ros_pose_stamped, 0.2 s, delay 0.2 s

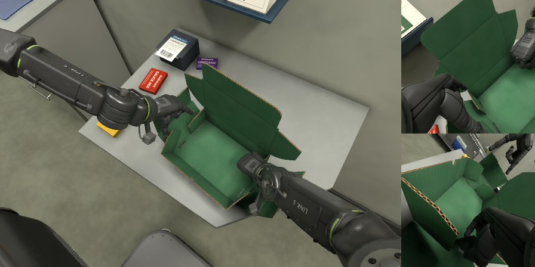R 504 -84 33, 19 -4 -98, 21 98 0, 0, tips 6 27 92, 17 38 90, 6 38 50, -8 36 44, -18 35 42. L 473 131 159, 7 -8 -99, -98 19 -9, 59, tips 13 10 103, 13 -85 105, 5 -37 63, -8 -34 55, -18 -33 50. Base. Camera 267 -164 751, 32 34 -89, 61 -79 -8
right_pose: {position: {x: 0.5037, y: -0.0836, z: 0.0328}, orientation: {x: 0.104, y: 0.990, z: -0.008, w: 0.097}}
right_gripper: {position: 0.0000}
right_thumb: {thumb_x: 0.0064, thumb_y: 0.0267, thumb_z: 0.0921}
right_index: {index_x: 0.0169, index_y: 0.0377, index_z: 0.0900}
right_middle: {middle_x: 0.0058, middle_y: 0.0381, middle_z: 0.0495}
right_ring: {ring_x: -0.0082, ring_y: 0.0360, ring_z: 0.0442}
right_little: {little_x: -0.0183, little_y: 0.0347, little_z: 0.0425}
left_pose: {position: {x: 0.4725, y: 0.1312, z: 0.1589}, orientation: {x: -0.636, y: 0.770, z: -0.055, w: 0.003}}
left_gripper: {position: 0.0587}
left_thumb: {thumb_x: 0.0128, thumb_y: 0.0102, thumb_z: 0.1033}
left_index: {index_x: 0.0129, index_y: -0.0852, index_z: 0.1051}
left_middle: {middle_x: 0.0054, middle_y: -0.0368, middle_z: 0.0628}
left_ring: {ring_x: -0.0084, ring_y: -0.0335, ring_z: 0.0553}
left_little: {little_x: -0.0180, little_y: -0.0329, little_z: 0.0505}
base: {forward: 0.0000, left: 0.0000, turn_left: 0.000}

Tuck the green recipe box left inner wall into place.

right_pose: {position: {x: 0.5010, y: -0.0820, z: 0.0212}, orientation: {x: 0.103, y: 0.991, z: -0.001, w: 0.079}}
right_thumb: {thumb_x: 0.0173, thumb_y: 0.0522, thumb_z: 0.0739}
right_index: {index_x: 0.0206, index_y: 0.0230, index_z: 0.0747}
right_middle: {middle_x: 0.0055, middle_y: 0.0377, middle_z: 0.0526}
right_ring: {ring_x: -0.0090, ring_y: 0.0360, ring_z: 0.0467}
right_little: {little_x: -0.0178, little_y: 0.0347, little_z: 0.0427}
left_pose: {position: {x: 0.4529, y: 0.2315, z: 0.1476}, orientation: {x: -0.617, y: 0.774, z: -0.140, w: 0.026}}
left_gripper: {position: 0.0585}
left_thumb: {thumb_x: 0.0128, thumb_y: 0.0105, thumb_z: 0.1038}
left_index: {index_x: 0.0131, index_y: -0.0889, index_z: 0.1036}
left_middle: {middle_x: 0.0054, middle_y: -0.0368, middle_z: 0.0631}
left_ring: {ring_x: -0.0086, ring_y: -0.0337, ring_z: 0.0546}
left_little: {little_x: -0.0179, little_y: -0.0329, little_z: 0.0508}
